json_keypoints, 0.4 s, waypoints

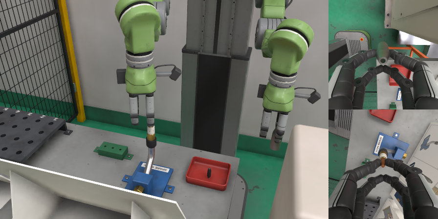R 558 -57 189, 0 0 -100, 93 38 0, 4, tips 18 -10 146, 18 10 147, -18 5 145, -18 -5 145. L 429 246 127, 0 0 -100, 100 0 0, 19, tips 18 16 145, 18 -19 145, -18 -4 145, -18 5 145. Base. Camera 1146 203 627, -80 -28 -54, -33 95 -1
{"right": {"points": [558.6, -56.8, 309.3, 547.4, -61.5, 189.4, 569.3, -52.6, 189.3], "thumb": [18.3, -9.8, 146.3], "index": [18.4, 9.8, 146.7], "middle": [-18.4, 4.7, 145.1], "ring": [-18.4, -5.2, 145.0]}, "left": {"points": [429.3, 246.4, 246.7, 448.5, 246.4, 126.7, 409.8, 246.3, 126.8], "thumb": [18.5, 16.1, 145.4], "index": [18.4, -18.6, 145.0], "middle": [-18.4, -4.2, 145.0], "ring": [-18.4, 4.6, 144.8]}, "base": [0.0, 0.0, 0.000]}

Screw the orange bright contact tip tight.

{"right": {"points": [544.7, -56.3, 309.6, 535.1, -52.7, 189.6, 553.6, -60.3, 189.6], "thumb": [18.3, 10.6, 135.5], "index": [18.4, -20.4, 128.9], "middle": [-18.4, -20.4, 129.0], "ring": [-18.4, 20.1, 129.8]}, "left": {"points": [428.6, 246.4, 247.1, 440.5, 246.4, 127.1, 416.6, 246.3, 127.1], "thumb": [18.5, -17.1, 126.3], "index": [17.4, 29.1, 109.3], "middle": [-18.4, 39.0, 106.4], "ring": [-18.4, -38.5, 106.3]}, "base": [0.1, 0.2, 0.000]}
